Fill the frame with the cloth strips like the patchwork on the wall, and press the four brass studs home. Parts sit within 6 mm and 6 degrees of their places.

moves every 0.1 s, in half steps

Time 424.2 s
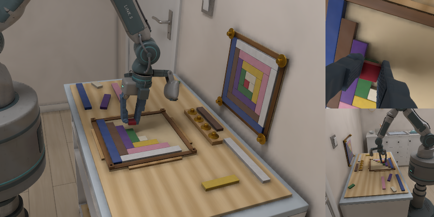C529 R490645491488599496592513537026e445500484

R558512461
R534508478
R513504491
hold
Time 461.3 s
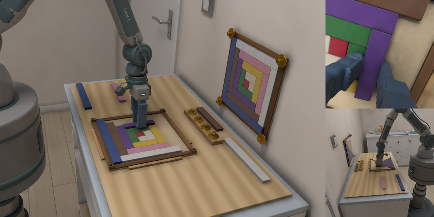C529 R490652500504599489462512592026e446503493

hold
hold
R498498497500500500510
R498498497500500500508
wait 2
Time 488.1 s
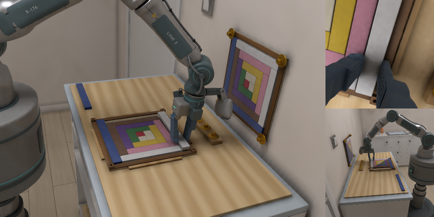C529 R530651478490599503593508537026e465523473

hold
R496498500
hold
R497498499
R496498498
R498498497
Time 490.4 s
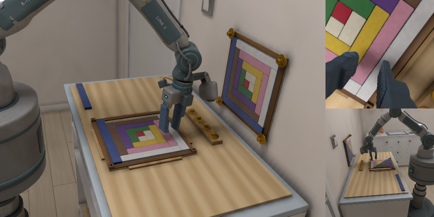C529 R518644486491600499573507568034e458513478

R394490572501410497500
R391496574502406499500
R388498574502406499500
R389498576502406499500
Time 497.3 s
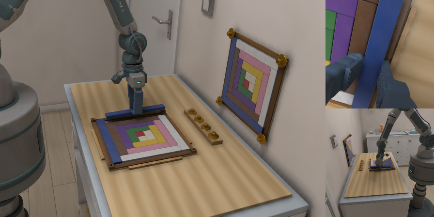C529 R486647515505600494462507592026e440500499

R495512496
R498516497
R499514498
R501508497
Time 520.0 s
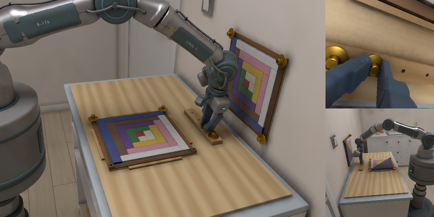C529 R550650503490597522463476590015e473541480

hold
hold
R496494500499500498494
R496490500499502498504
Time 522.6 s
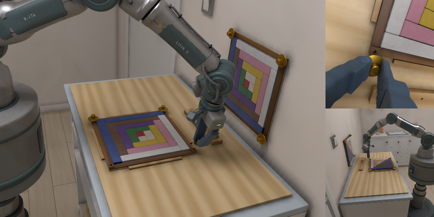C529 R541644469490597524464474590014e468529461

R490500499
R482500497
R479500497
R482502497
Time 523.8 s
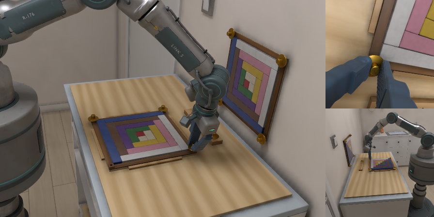C529 R537648468490597524464474590014e467528460

hold
hold
R497506502
R497516502
R497522502
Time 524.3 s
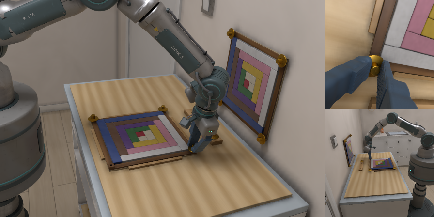C529 R537649468490597524464474590014e468529461

R497526502
R497528502
R497530502
R497532502
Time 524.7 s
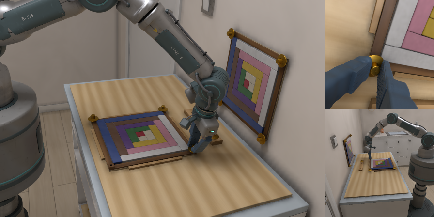C529 R537649468490597524464474590014e468530460

hold
hold
R497520502501500502510
R497508502501500502508
R497502502
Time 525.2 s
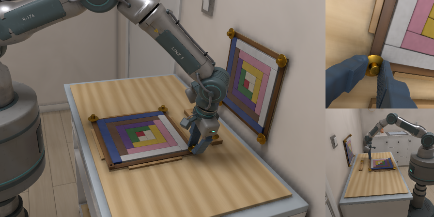C529 R537649468489596524464474590020e468530460

R497498502
hold
R497496502
R496492500
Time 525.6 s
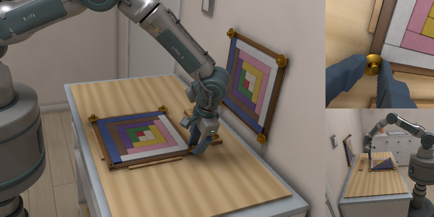C529 R537649469489596524464474590022e468529461

R496486500
R497472502
R500462504
R512464519499500498500
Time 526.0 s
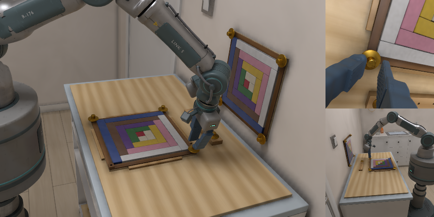C529 R538643469490596524464474590022e466526461

R527474535
R545488559
R560500576497498499500
R561506577
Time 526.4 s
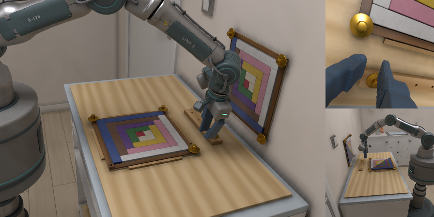C529 R548642482490597523463475590022e470532467

R553506568
R535502544499500498500
R518500524
hold
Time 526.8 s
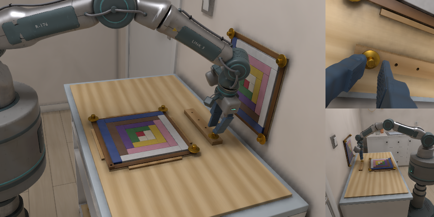C529 R555643490490597522463476590022e474542473

R499496503
hold
hold
R498508501
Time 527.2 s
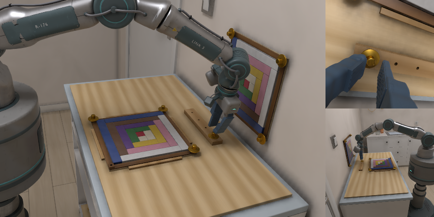C529 R556643490490597522463476590022e474542473

R498518501
R497526499
R496524500
R497518499
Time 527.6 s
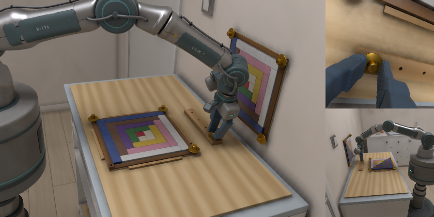C529 R556649490490597522463476590022e475545473

R497512499
hold
R497500499
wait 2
R497498499500500500490
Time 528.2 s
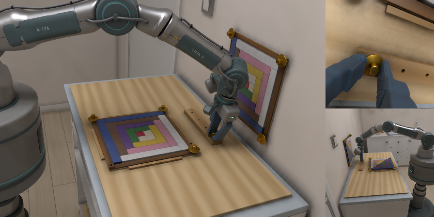C529 R556650490490597522463476590022e476547473

R498498501500500500490
R497498502499500498490
R497498502499500498490
R496498500500500500494
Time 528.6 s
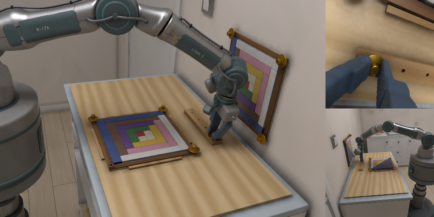C529 R556650490491597522463476590015e475546473

hold
R496498500500500500494
hold
R497498502500500500504
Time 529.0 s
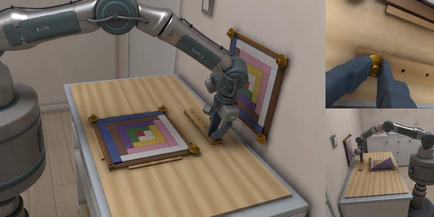C529 R556650490490597522463476590014e475546473

hold
R498496501
R498492501
R497486502
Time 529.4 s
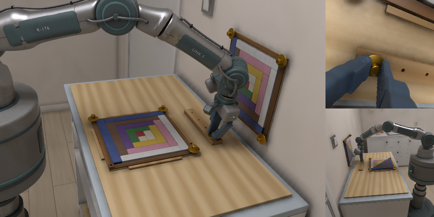C529 R556649490490597522463476590014e475546473

R496478500
R494476499
R490478495
R471476485
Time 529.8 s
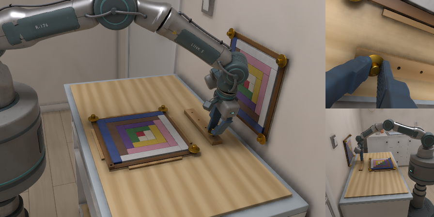C529 R554645489490597522463476590014e474543473

R447468470
R422464455
R401470445501500502500
R391482437
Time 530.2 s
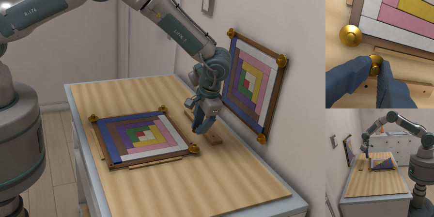C529 R537640479491597523463475590014e466525468

R387490435
R386496433
R386498433
R386498433501500502500
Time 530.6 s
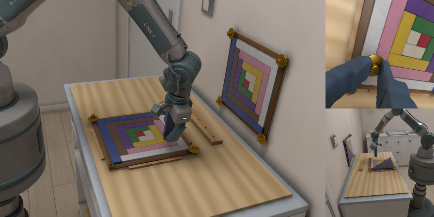C529 R514639465491597523463475590014e455510460

R387498435
R387502435
R387508435499500503500
R396514441
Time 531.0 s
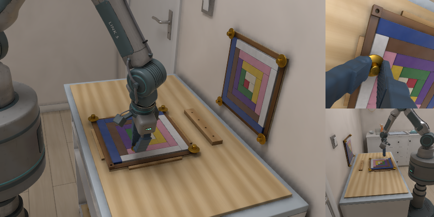C529 R490640451491597524464474590014e444501452

R411518450
R436518463
R463512479
R485506491
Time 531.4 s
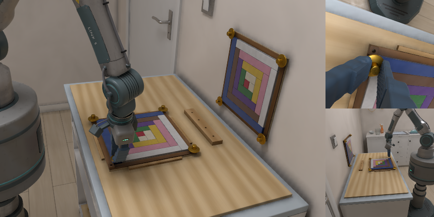C529 R479644445490597524464474590014e441499446

R493500497
hold
hold
hold
R493498500
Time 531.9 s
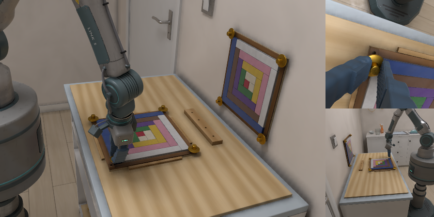C529 R478644444490597524464474590014e440499446

R485500498
R481500496
R482502495
R488504496
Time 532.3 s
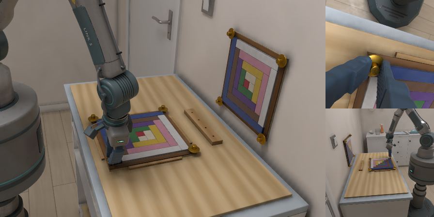C529 R475645443490597524464474590014e440499445

R492506498
R496504500
R497504502
R497506502
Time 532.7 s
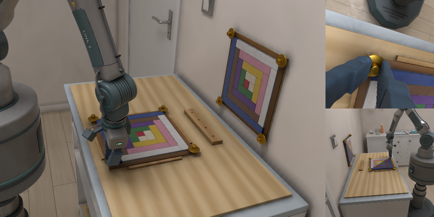C529 R475646443490597524464474590014e440499444

R498508501
hold
hold
hold
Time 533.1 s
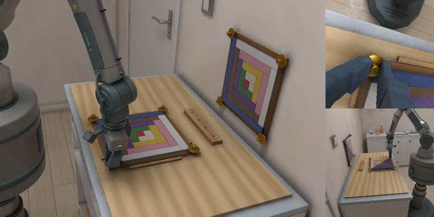C529 R475648443490597524464474590014e441500444

R497508502
R498518501
R498520501
R498524501
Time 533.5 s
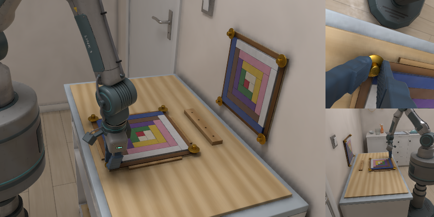C529 R475649443490597524464474590014e442501443

R498528501
R498530501
hold
R497532502
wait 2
R497520502503500501531
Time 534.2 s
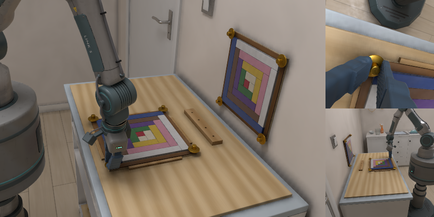C529 R475649443490597524464474590014e443502443

R497508502
R497502502500500500500
R497498499
R497500499
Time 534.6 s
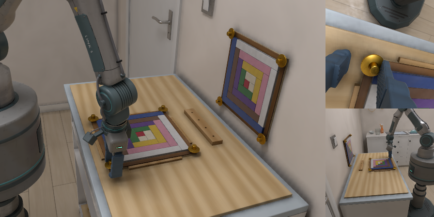C529 R475649443489596524464474590045e442501444

R496496500
R497492502
R498482501
R503460498
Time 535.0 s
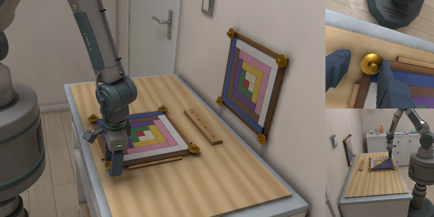C529 R475647443490596524464474590045e441500444

R512440490
R533418477
R553410464
R562416456
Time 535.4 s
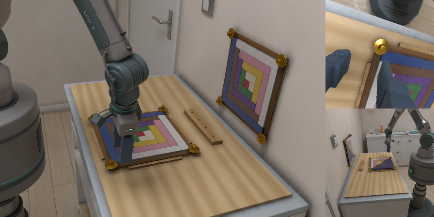C529 R482632439490597524464474590045e434495446

R560432457
R544456469
R523478483
R507492496
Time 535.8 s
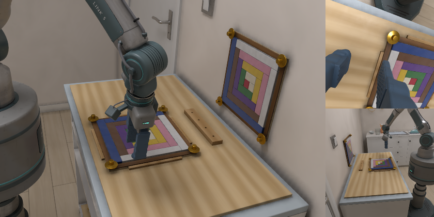C529 R492622431489596524464474590045e434495444

hold
hold
hold
hold
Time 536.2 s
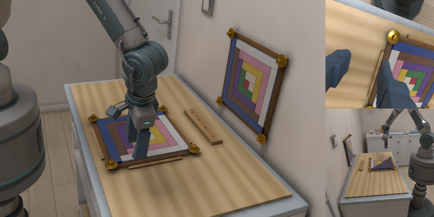C529 R492622431490596524464474590045e435495444

hold
hold
hold
hold
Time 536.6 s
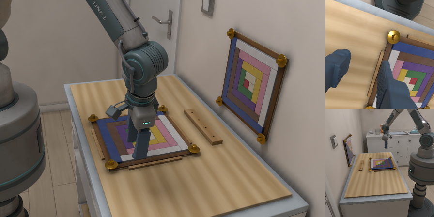C529 R492622431490596524464474590045e435495444

done
